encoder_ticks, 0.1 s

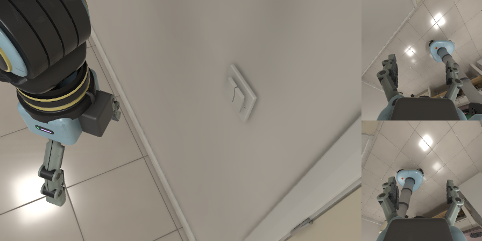R joints 29 0 85 0 -115 0, 516 -241 1100, 0 0 -100, 0 -100 0, 104. L joints -25 132 112 121 -51 21, 396 429 1287, 0 0 -100, 0 -100 0, 104. Torso joints 705. Camera 553 272 1715, -11 50 -86, 94 33 7
2382,2048,3020,2048,742,2048,104,1759,3550,3323,3421,1465,2287,104,705

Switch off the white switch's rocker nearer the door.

2382,2047,3021,2046,741,2048,104,1773,3515,3331,3367,1463,2328,69,705
